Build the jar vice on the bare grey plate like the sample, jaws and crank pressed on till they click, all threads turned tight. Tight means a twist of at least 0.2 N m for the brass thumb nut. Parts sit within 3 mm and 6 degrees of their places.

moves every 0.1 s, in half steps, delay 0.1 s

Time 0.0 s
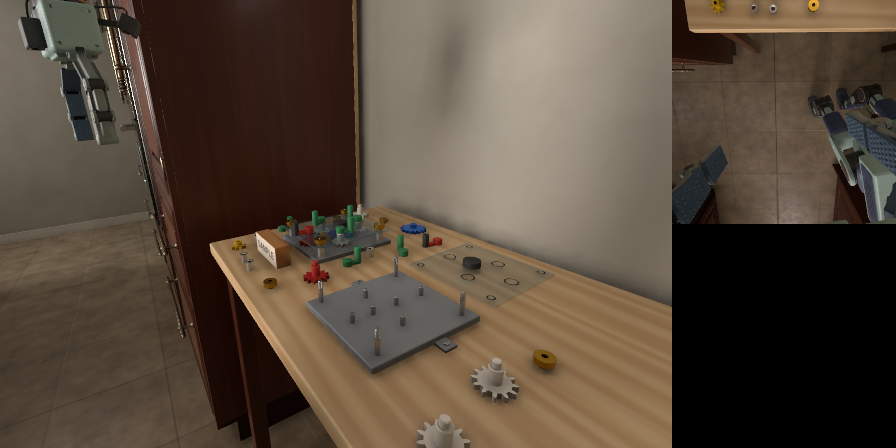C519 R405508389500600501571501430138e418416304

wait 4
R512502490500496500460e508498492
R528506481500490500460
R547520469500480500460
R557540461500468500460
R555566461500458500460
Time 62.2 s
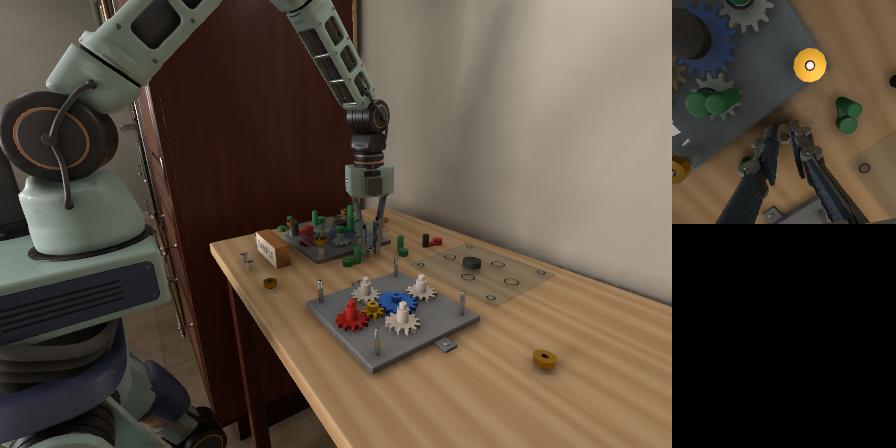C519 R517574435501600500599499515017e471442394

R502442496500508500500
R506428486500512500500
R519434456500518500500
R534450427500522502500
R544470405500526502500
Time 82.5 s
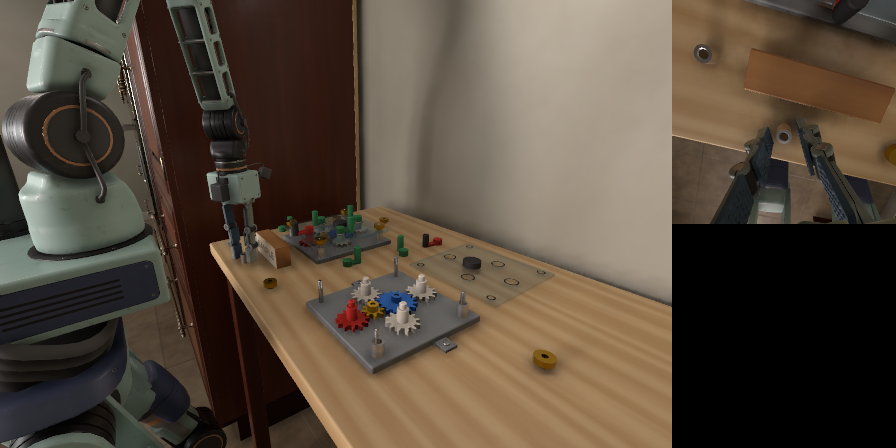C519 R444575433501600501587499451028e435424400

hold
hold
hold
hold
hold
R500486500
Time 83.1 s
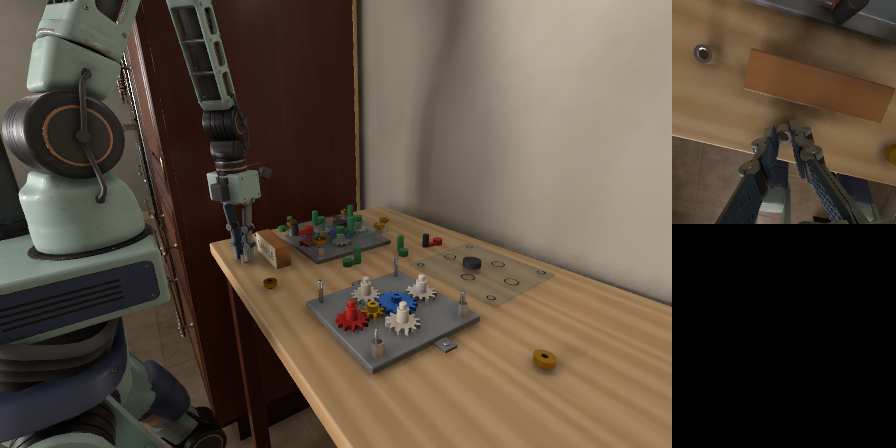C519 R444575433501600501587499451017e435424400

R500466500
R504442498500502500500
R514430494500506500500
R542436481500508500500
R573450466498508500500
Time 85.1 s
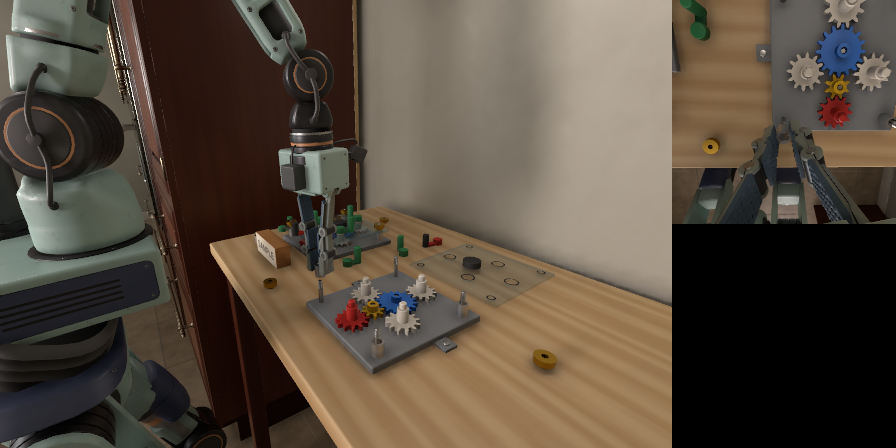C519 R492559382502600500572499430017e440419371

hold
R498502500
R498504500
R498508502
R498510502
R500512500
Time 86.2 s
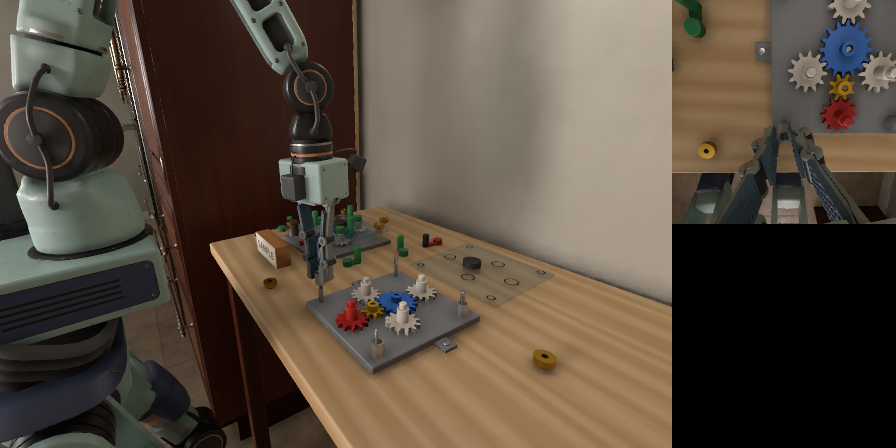C519 R492563383502600500572499430017e443420372

R500512500
R500510500
R500510500
R500512500
R500512500
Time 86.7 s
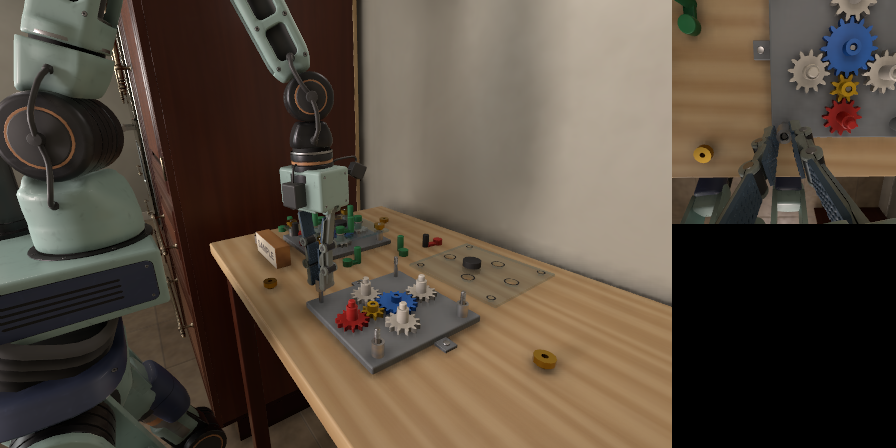C519 R492566383502600500572499430017e446421373

R500510500
R500510500
R500510500
R500510500
R500512500
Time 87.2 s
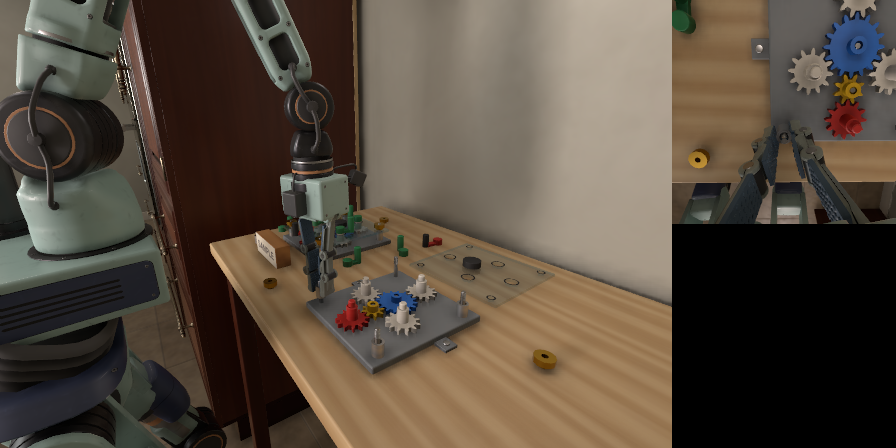C519 R492569383502600500572499430017e449422373

R500512500
R500510500
R500508500
hold
hold
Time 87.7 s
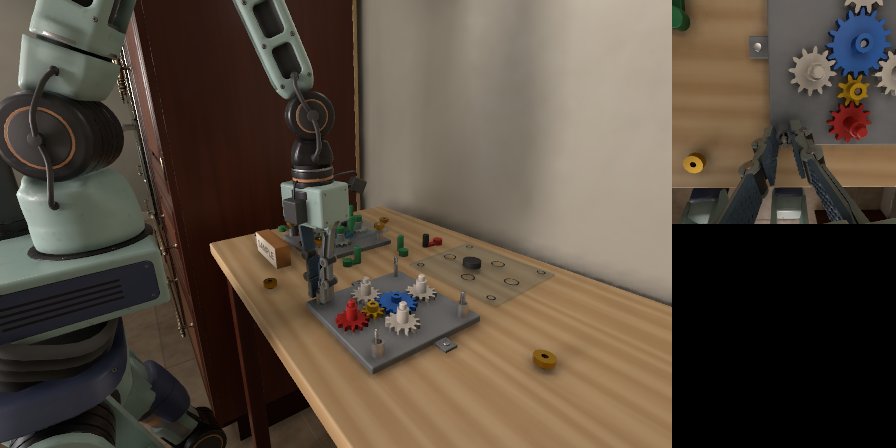C519 R492572383502600500572499430017e452424374

R500500500
hold
hold
hold
R500500500500500500512
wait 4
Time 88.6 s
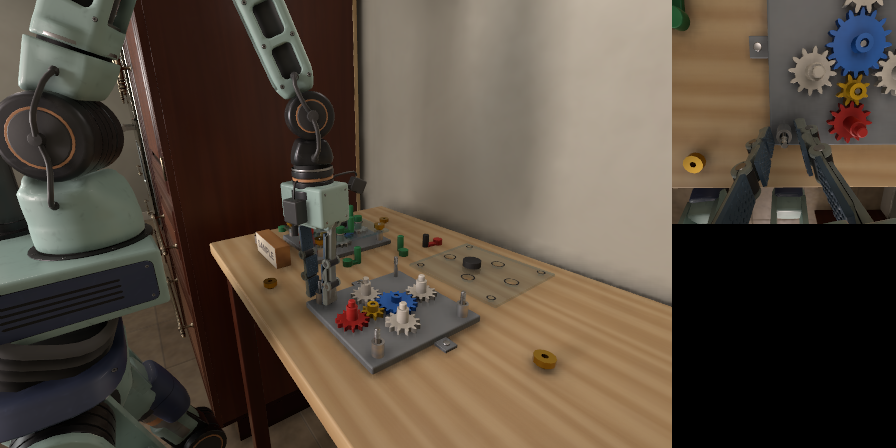C519 R492572383502600500572499430029e452423374

hold
R500484500500500500517
R500468504
R500452518500496500500
R499444538500492500500
R491452560500490500500
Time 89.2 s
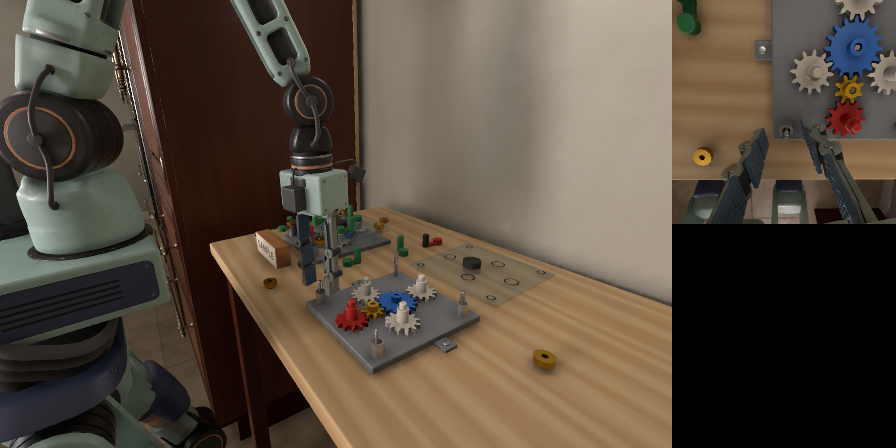C519 R492565384502600500572499431046e446421373

R480472578500490502500
R466486595500486502500
R452494605500482500500
R437498607500478500500
R432500602500478500500
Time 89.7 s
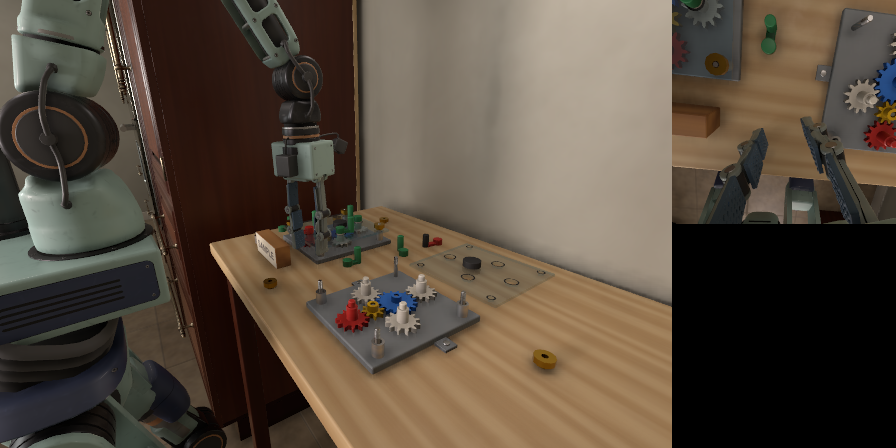C519 R484558406502600500580498441046e437418378

R430502592502480502500
R430500578502482502500
R440500565502484502500
R451500559502486500500
R454502573502486500500
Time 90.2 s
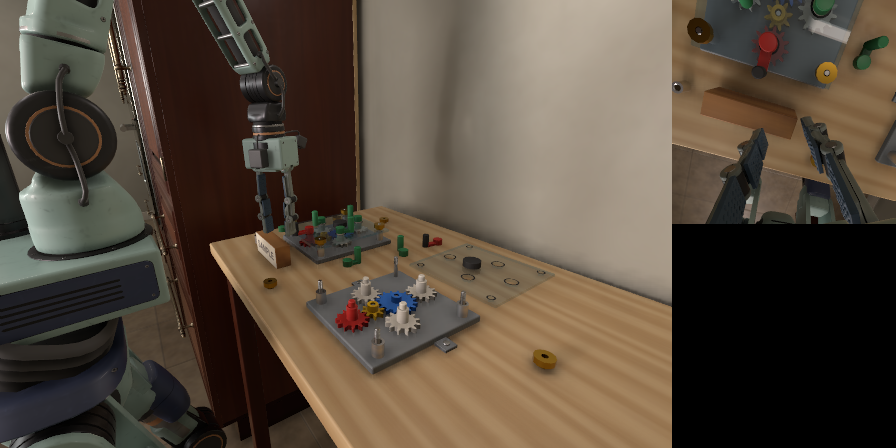C519 R465557430501600500590498456046e433419386

R448502593502482502500
R444502603500482502500
R444504601500484500500
R452514587502488500500
R462526567502492500500
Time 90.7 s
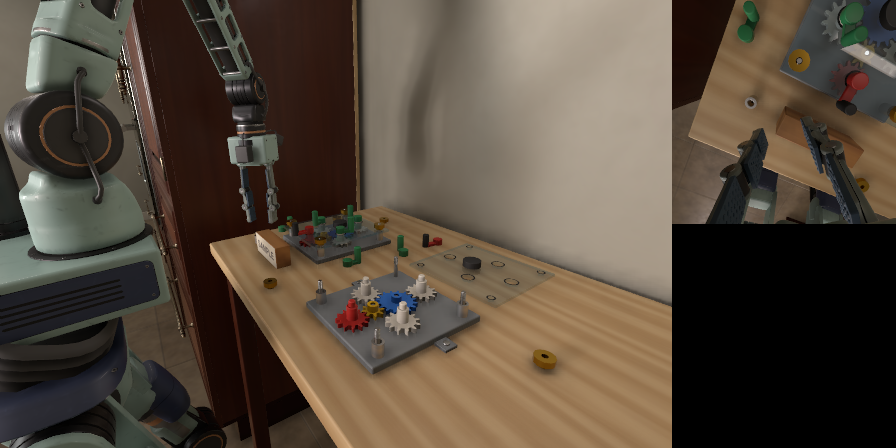C519 R451558454501600499596498471046e434423398

R481528538502494500500
R492524516
R500514502
hold
hold
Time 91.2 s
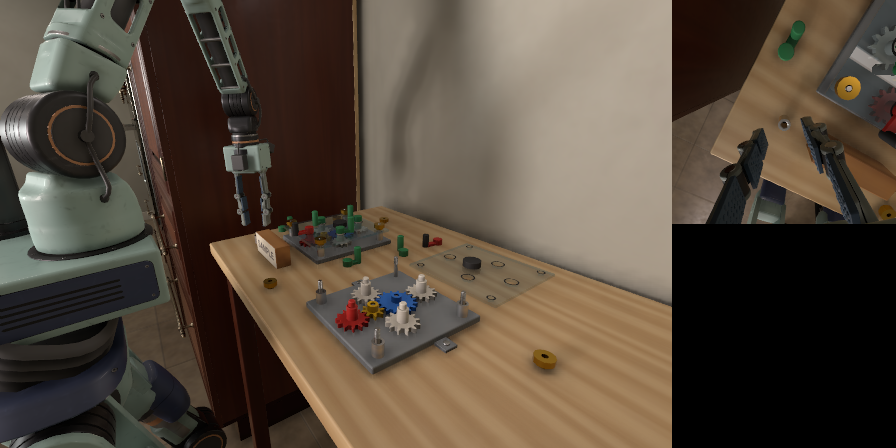C519 R445564464501600500597499475046e436427407

hold
R500514500500500500488
R500530500
R500540500
R500540498
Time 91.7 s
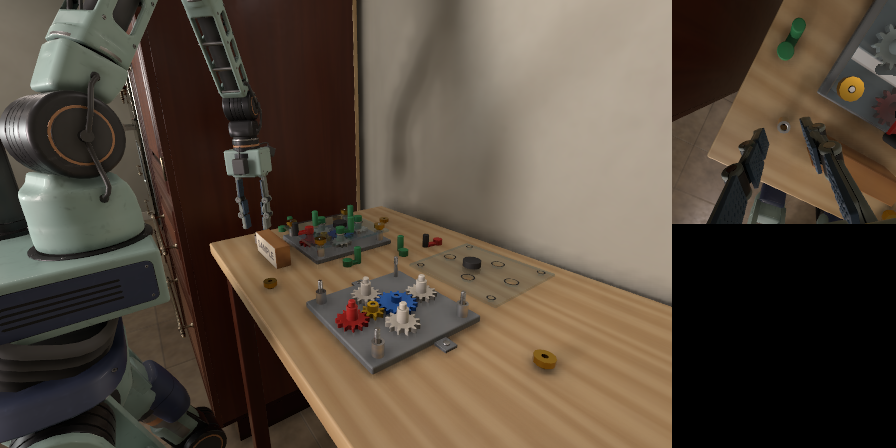C519 R445567464501600500597499475040e437429409

R498530498
R498522500
hold
R502504500
hold
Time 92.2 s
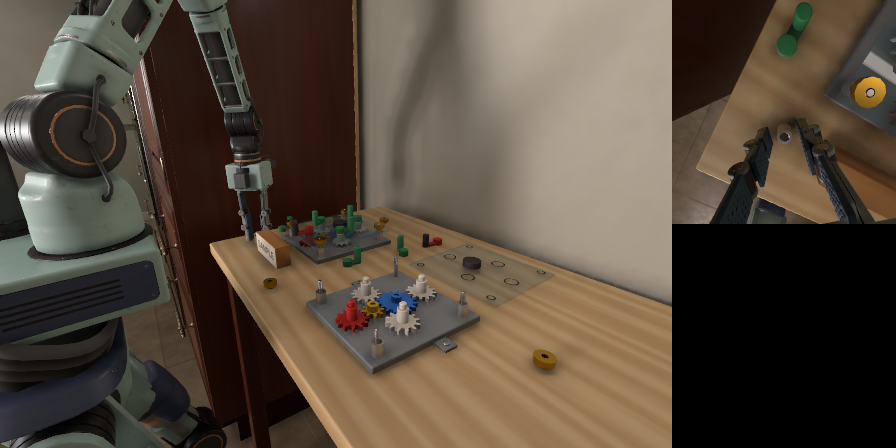C519 R445575464501600500597499475034e438432414

R500500500500500500475
hold
hold
hold
hold
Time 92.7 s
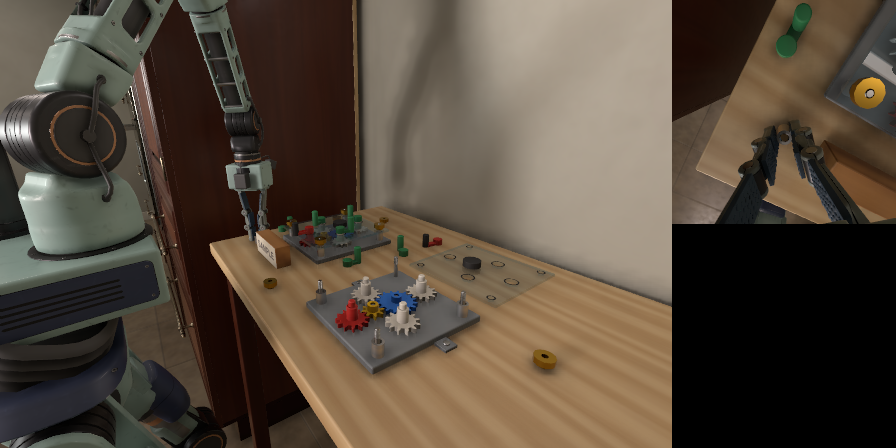C519 R445575464501600500597499475017e438432414

hold
hold
hold
R500484500
R500464500500504500500
R502436498500508500500
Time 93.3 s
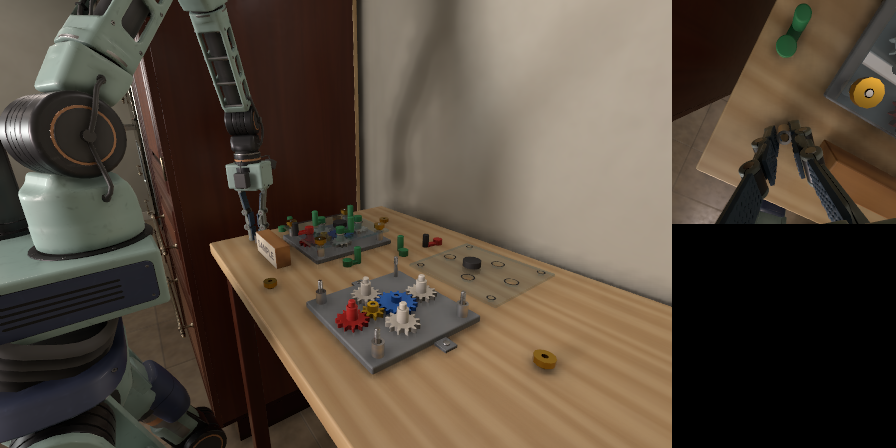C519 R445573464501600500597499475017e438432413

R508418494500512500500
R531424477500516502500
R557440457500520502500
R581464440500526502500
R596482428500530500500
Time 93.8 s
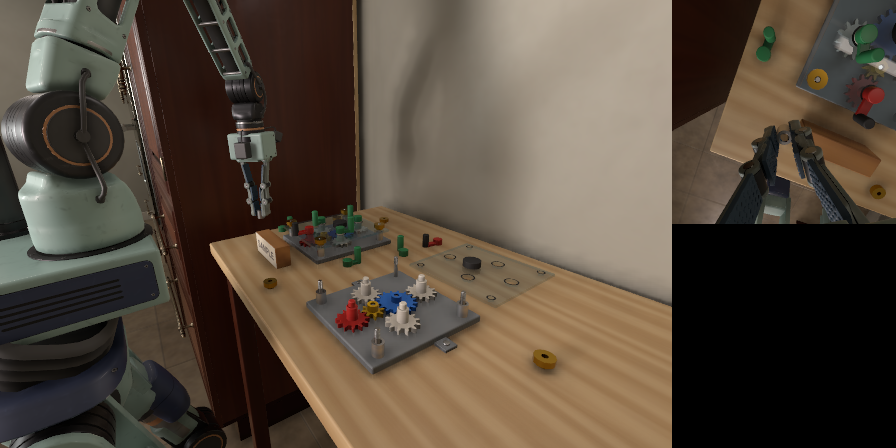C519 R452555459501600501593500463017e434423399

R602494424498532500500
R602500424498532500500
R602500426500534498500
R600500424500534498500
R602500422498534498500
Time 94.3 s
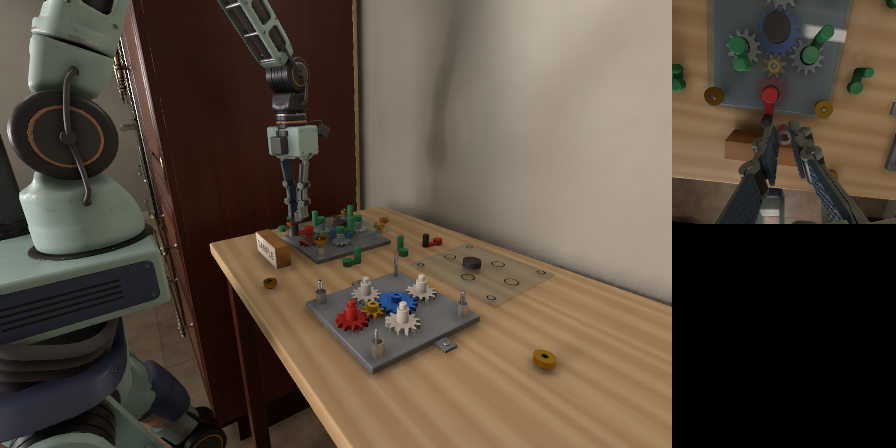C519 R479553439500600501578501437017e439421390

R600502426498534500500
R600502426500532500500
R600500424500530498500
R600500426500528498500
R596502430498524498500
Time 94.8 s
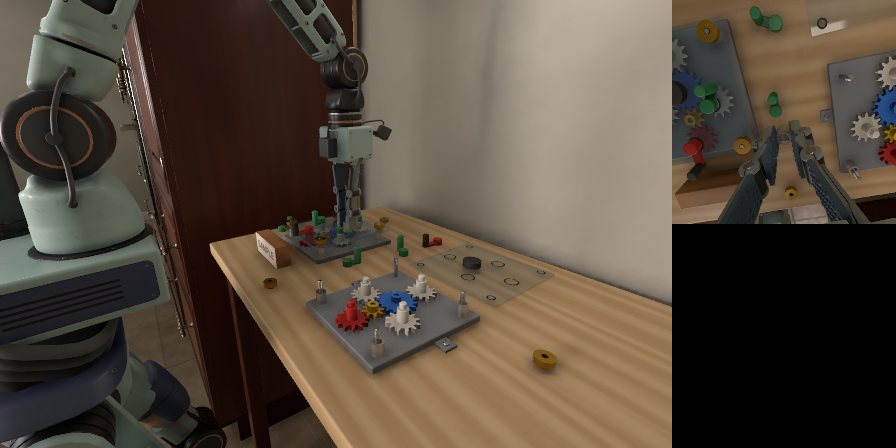C519 R507553418500600501554501416017e450425385

R583510438498520498500
R565518452500514498500
R537524471500508498500
R514524490
R502516500
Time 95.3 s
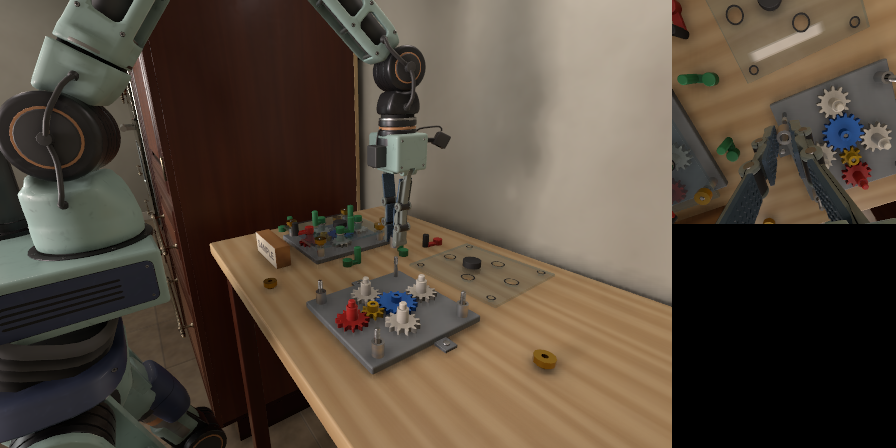C519 R527556404500600501540501408017e462431383

R500506502500500500500
R500500500
hold
hold
R500502502
R500506502
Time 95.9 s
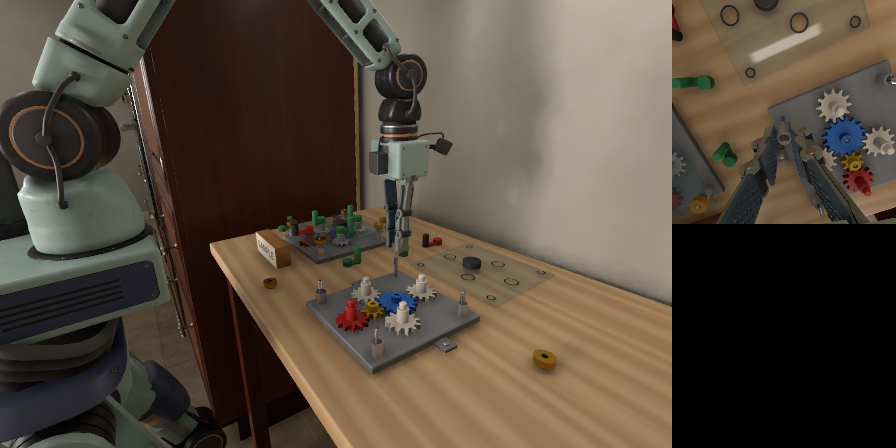C519 R527558404501600501539500408017e463432383

R500510502
R500512502
R500510500
R500510500
R500510500
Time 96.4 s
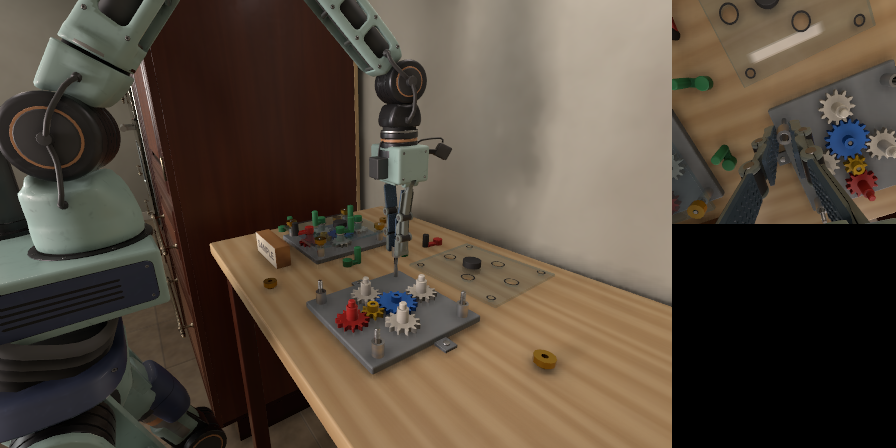C519 R527561404501600501539500408017e464433384

R500510500
R500510500
R500510500
R500510500
R500510500
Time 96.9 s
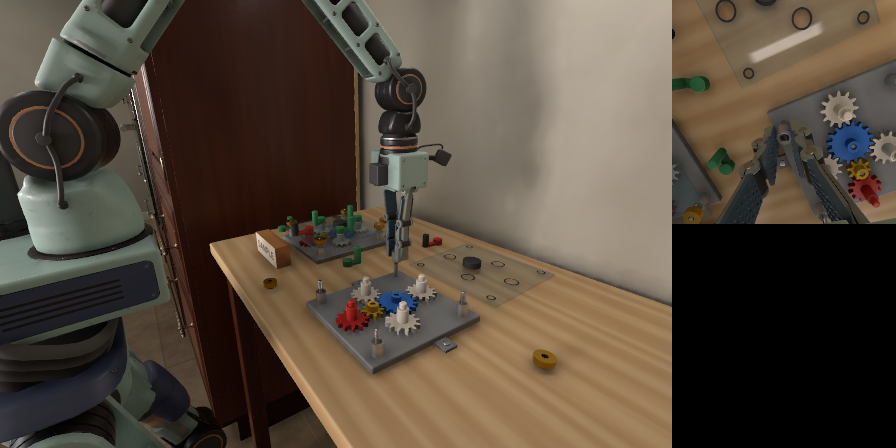C519 R527564404501600501539500408017e466434384

R500512500
R500510500
R500510500
R500510500
R500510500
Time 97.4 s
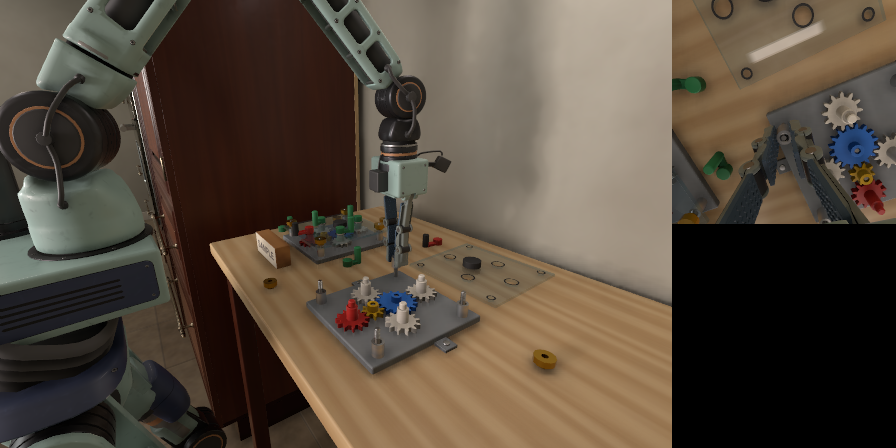C519 R527567404501600501539500408017e467435385

R500510500
R500510500
R500510500
R500510500
R500510500
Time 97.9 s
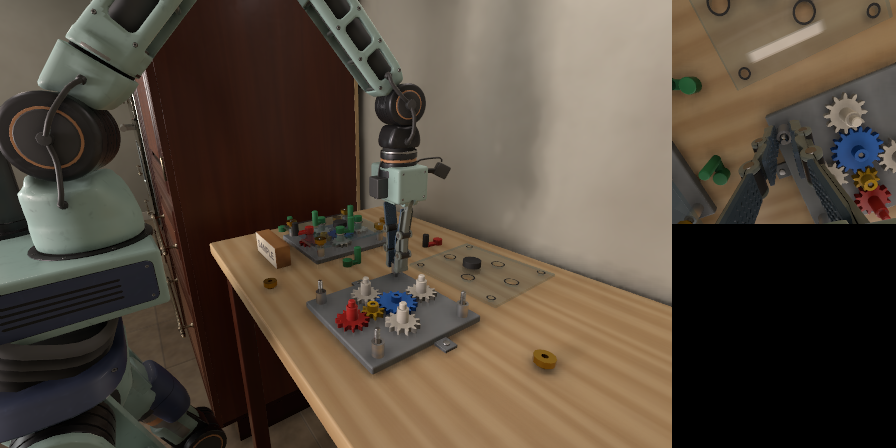C519 R527569404501600501539500408017e469437385

R500510500
R500510500
R500508500
hold
hold
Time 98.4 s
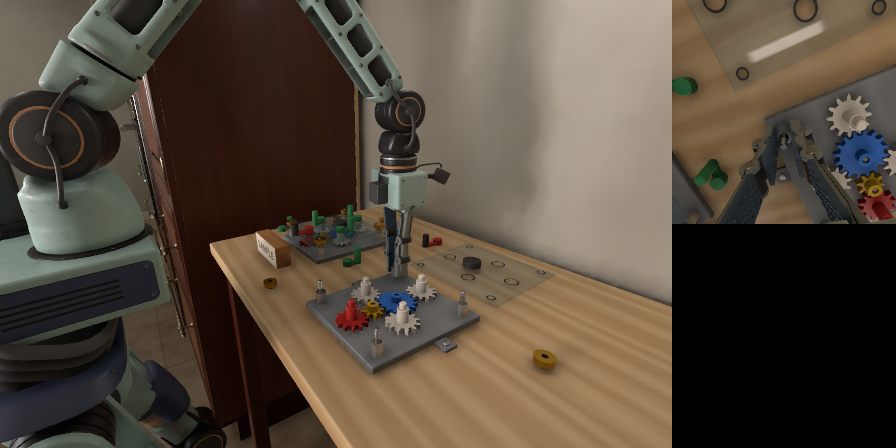C519 R527572404501600501539500408017e470438386

R500500500
hold
hold
hold
R500500500500500500512
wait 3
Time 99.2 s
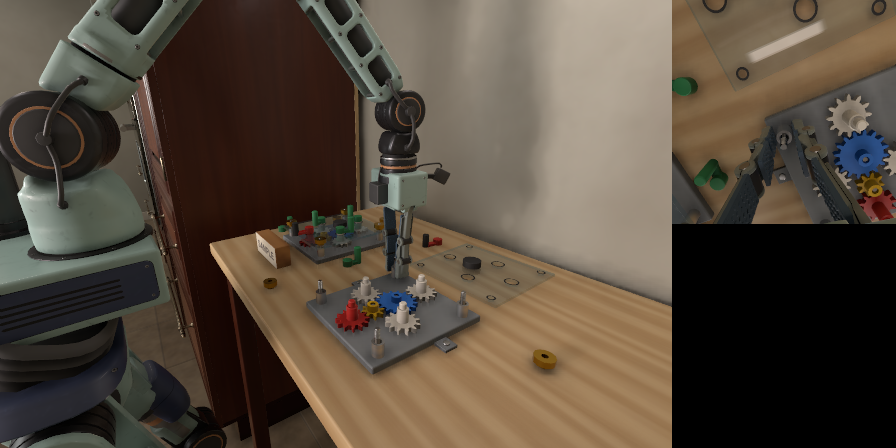C519 R527572404501600501539500408029e470438386

hold
hold
R500486500500500500535
R504470500
R524456507500498500500
R550452513500496500500
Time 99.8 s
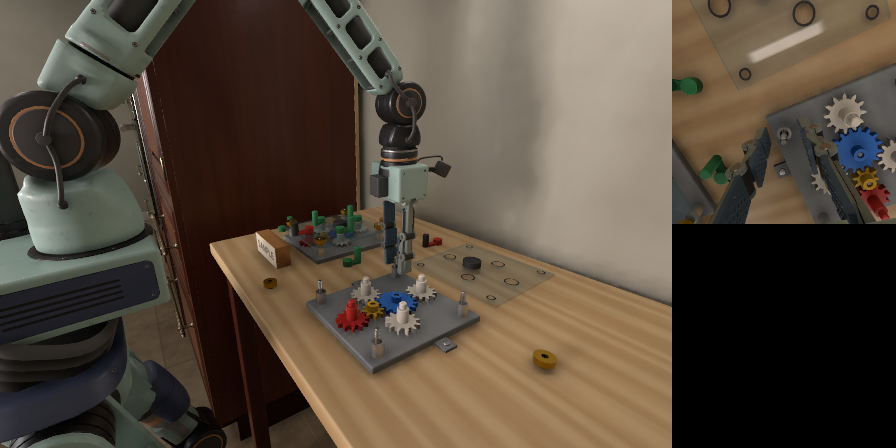C519 R528567404501600501540500408044e468436385

R581466524498492500500
R605486530498490500500
R615498535500488500500
R613500531500490500500
R599502526500492498500
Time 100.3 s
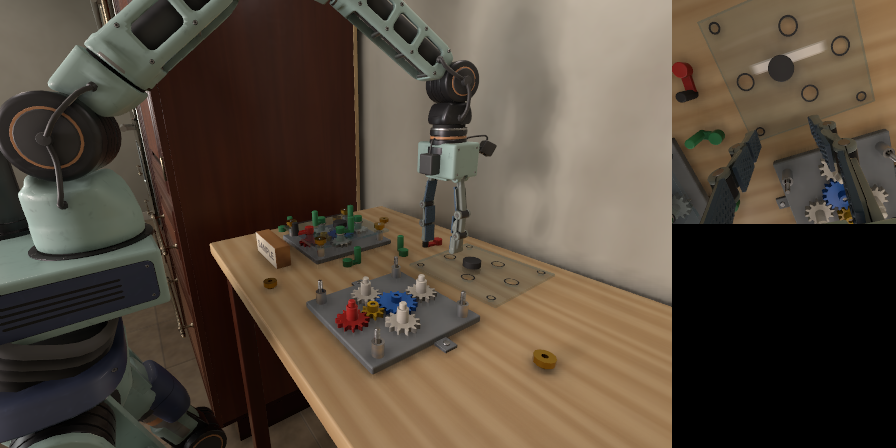C519 R553561412500600500547500412064e478446388

R583506524500494498500
R552512515
R524516507502498496500
R508512502
R502504500500500498500
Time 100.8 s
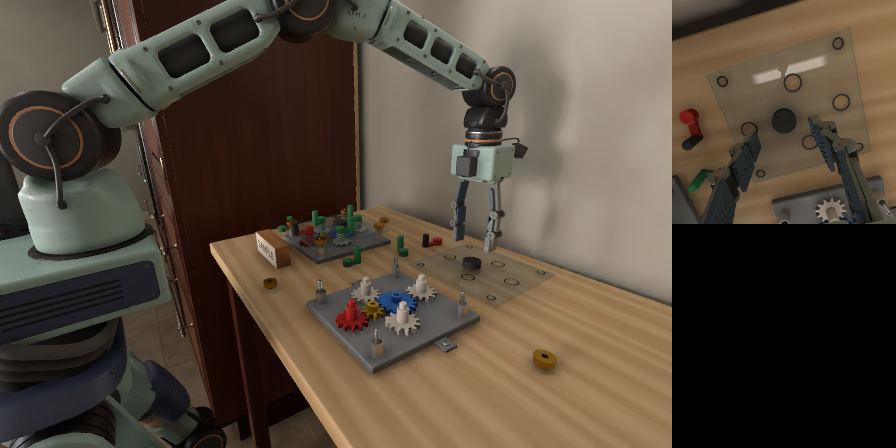C519 R568564416501600500551500414064e489464390

R500500500
hold
hold
hold
R502514500500500500488
R502530500502500500500
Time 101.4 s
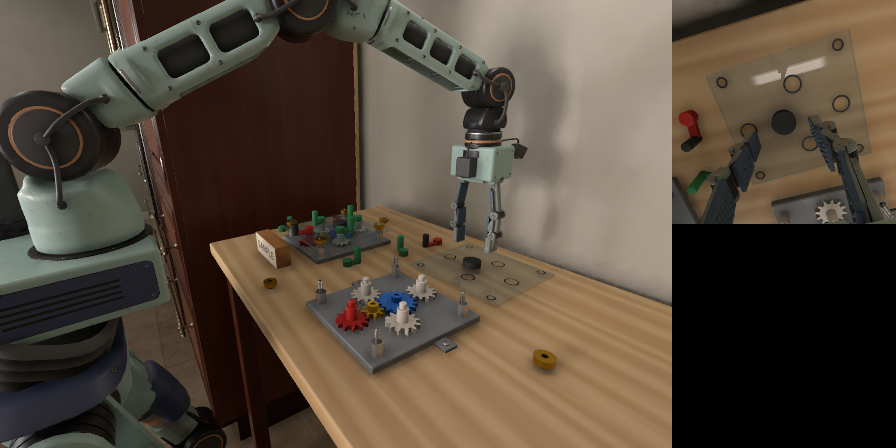C519 R568564416501600500551499414064e489464391

R500540500
R500538500
R500530500
R500522500
R500512500
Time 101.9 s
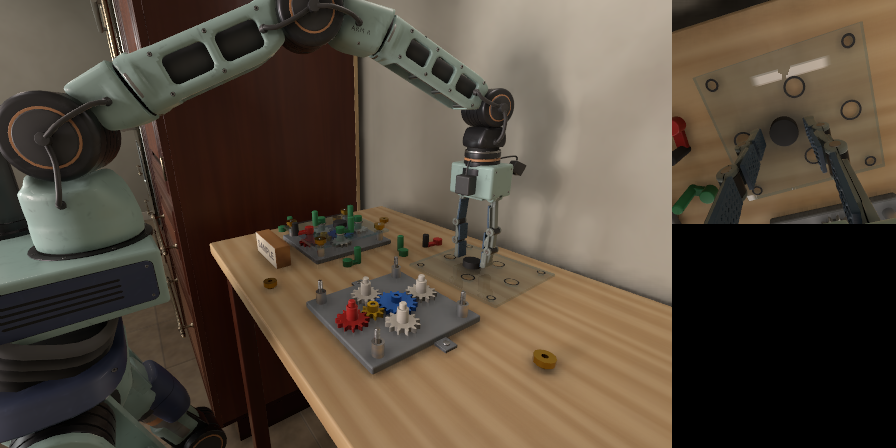C519 R569573416501600501551500414052e491468391

hold
hold
R500498500500500500474
hold
hold
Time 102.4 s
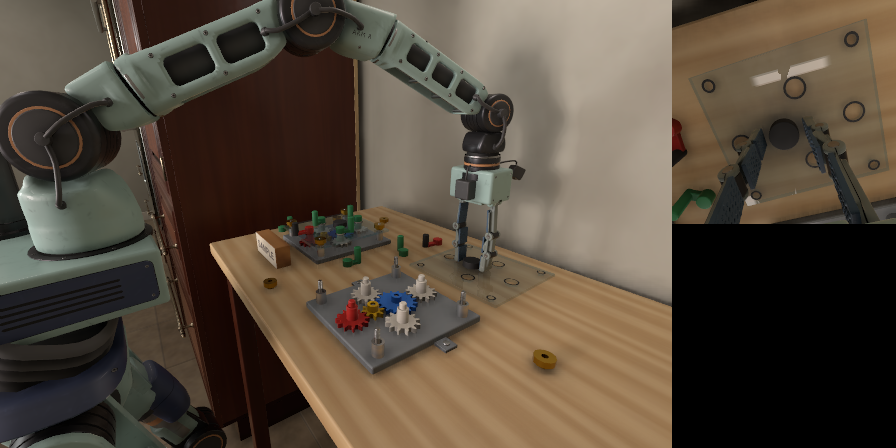C519 R569574416501600501551500414045e492469391

hold
hold
hold
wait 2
R500486500500502500500
R500468500500508500500
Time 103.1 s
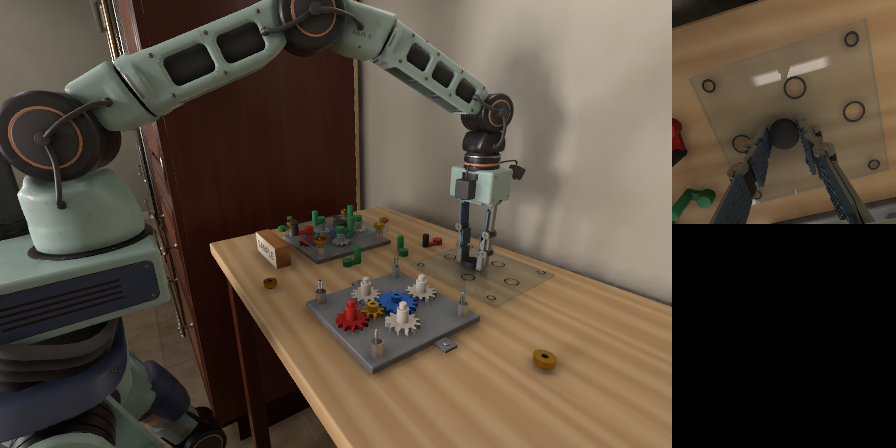C519 R569574416501600501551500414035e492469391

R496440496500522500500
R486424490500536500500
R463428469500554500500
R435446448500570500500
R418468432498580502500
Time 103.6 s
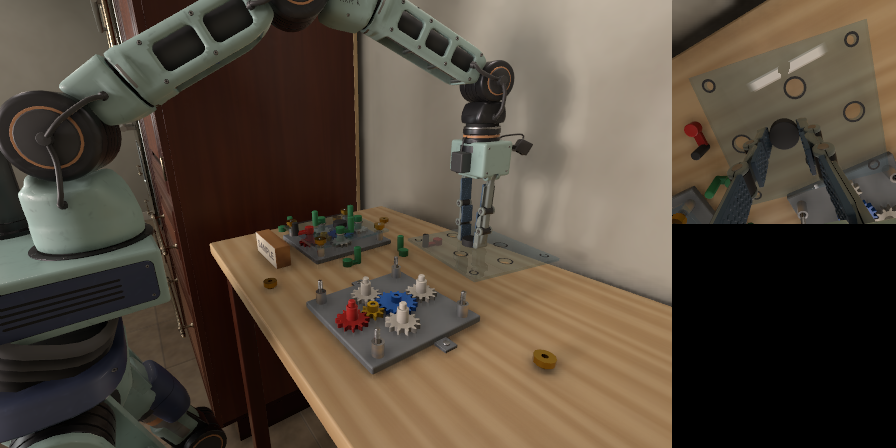C519 R565560413501600501525501403035e486457390

R412484428498586502500
R410494428500590502500
R408496426500592502500
R408498426500586502500
R412498430498576502500
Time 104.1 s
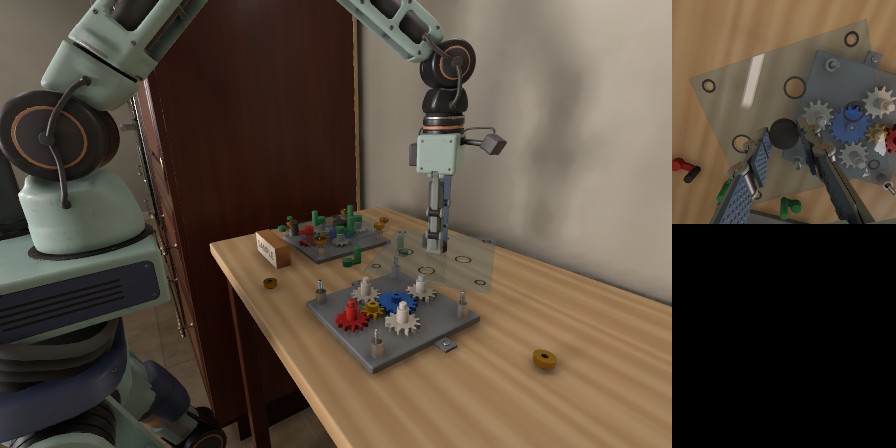C519 R542555393502600501446502416035e468436386

R425500440498558504500
R441504453500540504500
R465512471500522502500
R484516488498510502500
R496512496
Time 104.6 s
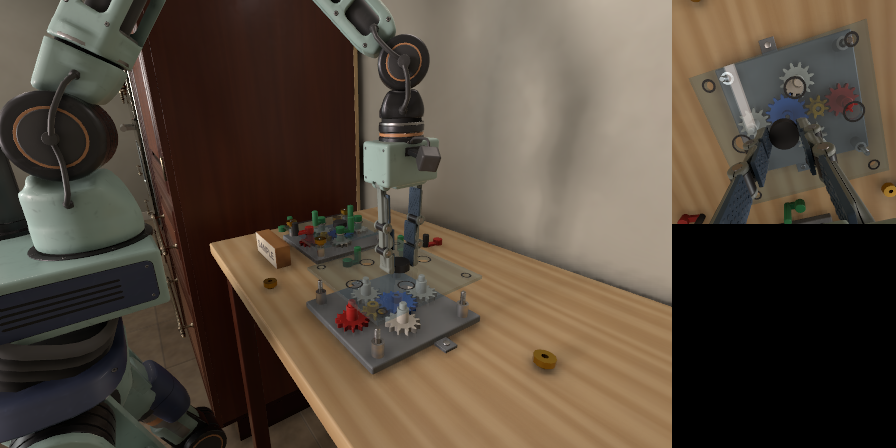C519 R524557379501600501413502451035e458428383

hold
hold
hold
hold
R500502498
